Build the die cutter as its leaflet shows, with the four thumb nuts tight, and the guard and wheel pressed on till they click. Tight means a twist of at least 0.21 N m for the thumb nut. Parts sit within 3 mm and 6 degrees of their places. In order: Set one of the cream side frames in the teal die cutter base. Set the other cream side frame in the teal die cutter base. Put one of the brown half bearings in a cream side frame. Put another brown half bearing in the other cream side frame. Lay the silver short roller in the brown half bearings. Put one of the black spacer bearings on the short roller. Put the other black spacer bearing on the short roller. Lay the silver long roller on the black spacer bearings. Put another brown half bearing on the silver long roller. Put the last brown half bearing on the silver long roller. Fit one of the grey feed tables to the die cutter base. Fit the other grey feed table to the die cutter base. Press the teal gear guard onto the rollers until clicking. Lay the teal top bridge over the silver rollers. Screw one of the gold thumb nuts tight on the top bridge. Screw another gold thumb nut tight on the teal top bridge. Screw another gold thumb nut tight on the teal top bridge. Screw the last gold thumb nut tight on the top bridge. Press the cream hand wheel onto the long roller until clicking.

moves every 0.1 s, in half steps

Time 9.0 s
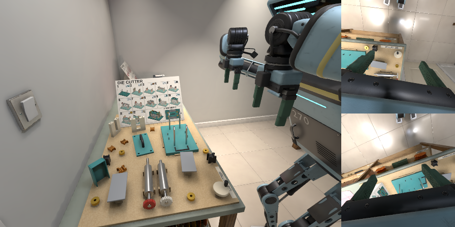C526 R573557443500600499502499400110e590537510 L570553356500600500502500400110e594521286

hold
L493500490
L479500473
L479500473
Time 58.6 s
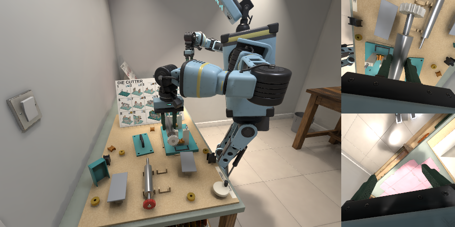C526 R537556581499600500465499407110e590519634 L497585397499600500401499484031e567532360

L527502613e455492510
L525498616e446486515
L528508613e435486520
L522528600
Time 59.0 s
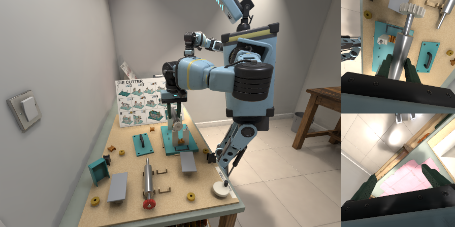C526 R537557581500600499464499407110e590519634 L503586422499600500401499484031e555529363

L519550582
L514558552
L507554523
L502532506
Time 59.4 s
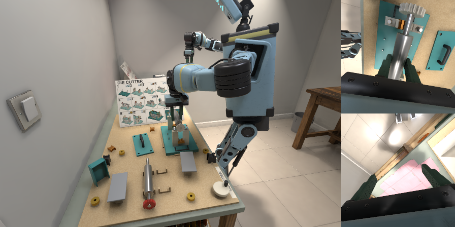C526 R537557581500600499464499407110e590519634 L506598434500600500401500484031e546529367

L503510501
hold
hold
L502524499
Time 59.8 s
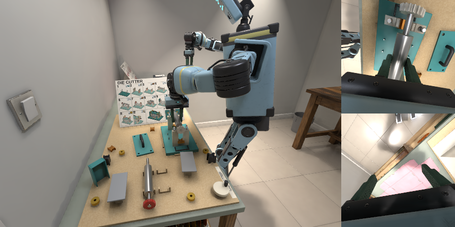C526 R537557581500600499465499407110e590519634 L506599434500600501401500484031e545529368

L504552499497500499500
L504558499
L502548499
L502534499
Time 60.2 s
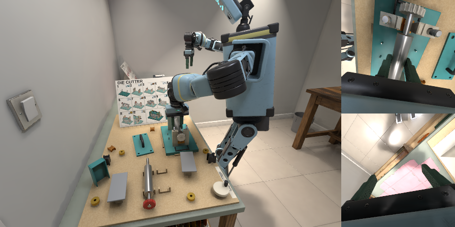C526 R537557581500600499464499407110e590519634 L507611433501600499401500484031e542530369

L503522501
L502518499
L502518499
L500512500
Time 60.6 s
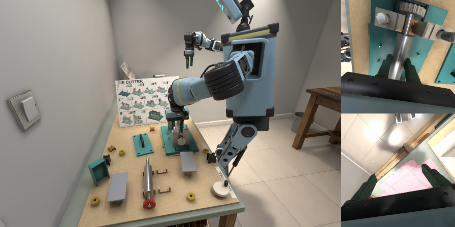C526 R537557581500600499464499407110e590519634 L507617433500600500401500484031e540531370

L500502500
hold
hold
L500502500500500500515
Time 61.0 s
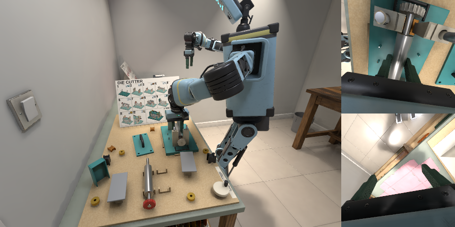C526 R537557581500600499464499407110e590519634 L507617434500600500401500484032e540531370

hold
hold
hold
L500494500
L500470500
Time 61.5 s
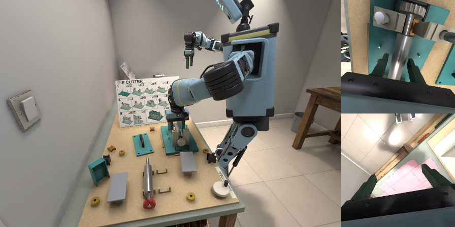C526 R537557581500600499464499407110e590519634 L507617434500600500401500484046e540531370

L500440500
L500412500
L499396496500498500505
L500394479500484500500
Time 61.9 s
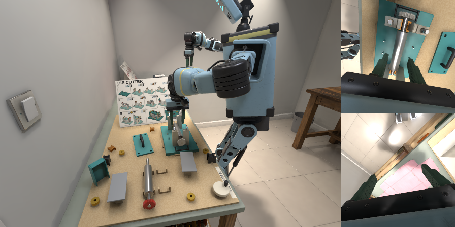C526 R537557581500600499464499407110e590519634 L507599433500600500401500484047e546529367

L501404456500464500500
Re500502500 L502432426499448498500e570514474
L503460401499438498500
L513482391500432500500
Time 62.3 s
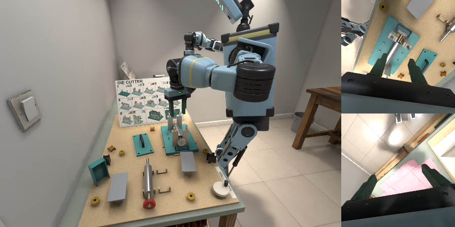C526 R537557581500600499464499407110e590519634 L507583418500600500413500450051e561531362

L527496391500430500500
L552500404500432500500e608526492
L576500420497432499500e618528497
L594502444498434501500e624516508
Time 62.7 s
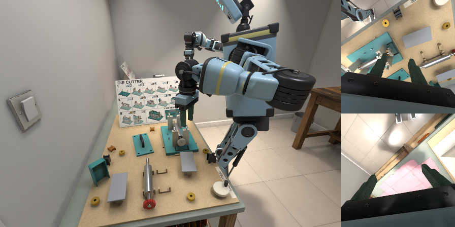C526 R537557581500600499464499407110e590519634 L516582399500600500445500416051e586537359

L604510464498434501500e631494516
L599534476499434498500e621496527
L585558482499436498500e605508535
L553584488500456500500
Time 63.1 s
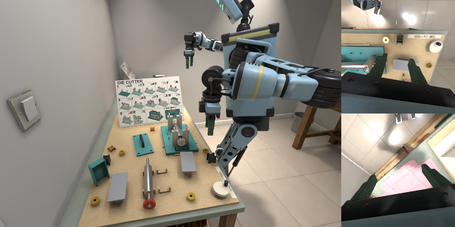C526 R537557581500600499464499407110e590520634 L539589390500600500500500400051e613537365

L525598494500478500500e523484507
L508584498500492500500e489460491
L502560499e474456485
L500532500e481474491
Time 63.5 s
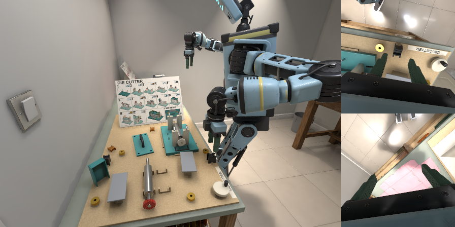C526 R537557581500600499464499407110e590519634 L543607389500600500510500401051e613531365

Le493492498
L500500500
hold
L500504500
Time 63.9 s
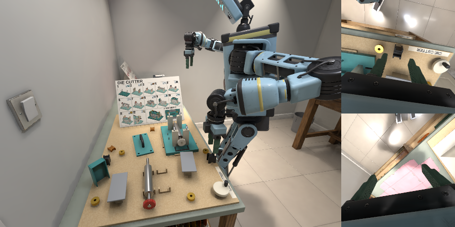C526 R537557581500600499464499407110e590519634 L543609390500600500510500400051e612530364

L498526501
L498550501502498499500e467488489
L498554501e465488488
L500546500e477504493
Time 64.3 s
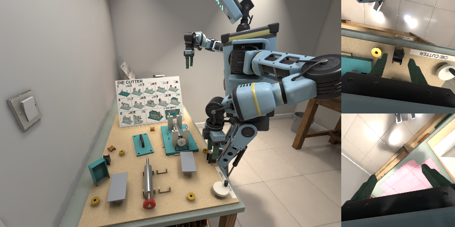C526 R537557581500600499464499407110e590520634 L543618390501600501511501401051e607529362

L500526500
hold
hold
L500500500500500500461
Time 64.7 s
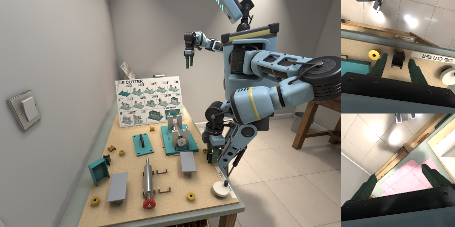C526 R537557581500600499464499407110e590519634 L543621390500600501511501401051e606530362

L500500500
hold
hold
hold
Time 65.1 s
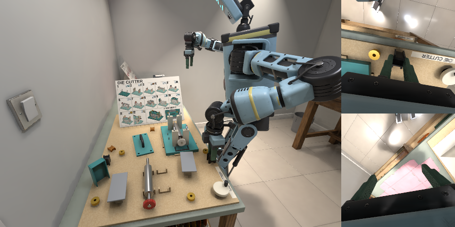C526 R537557581500600499464499407110e590519634 L543621390500600501511501401025e606530362

hold
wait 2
L500474500
L500446500
L500422500e532478509
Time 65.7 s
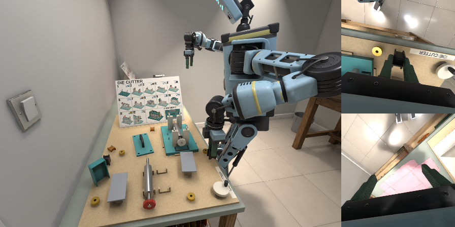C526 R537557581500600499464499407110e590519634 L543613390500600501511501401025e608527363

L499404503e533480511
L490396507e519480507
L478398517500498500500e493486498
L452418536e447496483
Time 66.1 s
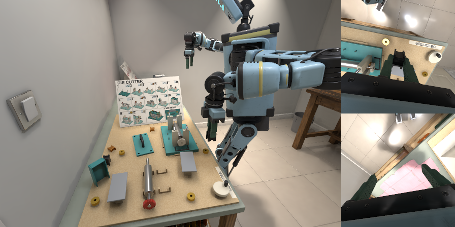C526 R537557581500600499464499407110e590519634 L539591393500600501512501401025e612523364

L429444553500496500500e399506472
L413472564e366510474
L409490570500496500500e359510483
L410502569e357508498
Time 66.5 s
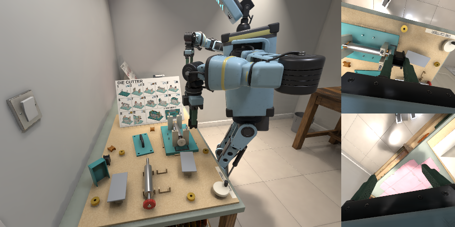C526 R537557581500600499464499407110e590519634 L523585405501600500514500401025e585525359

L418508565501498502500e371508510
L443526545501498502500
L470538524
L490528507
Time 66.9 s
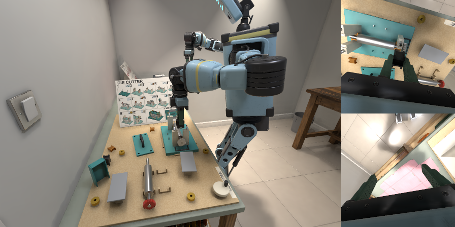C526 R537557581500600499464499407110e590519634 L510591416500600500515500401025e565526361

L498508501
hold
hold
L502512499
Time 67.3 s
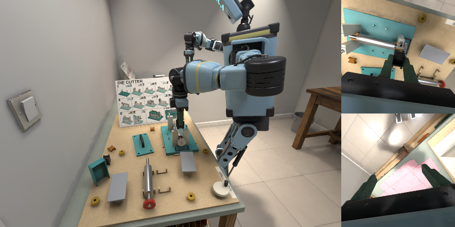C526 R537557581500600499464499407110e591519634 L510592416500600500515500401025e564526361

L502526499499500498500
L502534499
L500536500
L500548500
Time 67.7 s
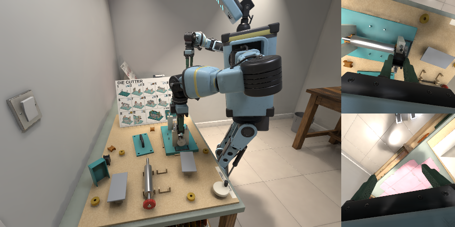C526 R537557581500600499464499407110e591519634 L510600415501600500515500401025e563526361

L500556500
L501548497
L501530497
L502512499
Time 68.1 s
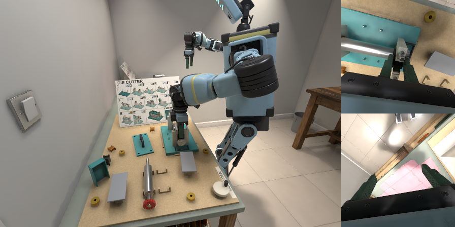C526 R537557581500600499464499407110e591519634 L510609415501600500515500401025e560526362

hold
L500502500
hold
L500500500
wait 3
L500500500500500500515
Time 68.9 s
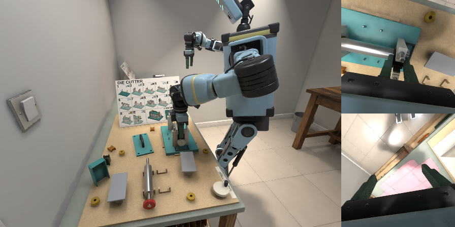C526 R537557581500600499464499407110e591519634 L510609415501600500515500401025e560526362

L500500500500500500508
hold
hold
L500498500
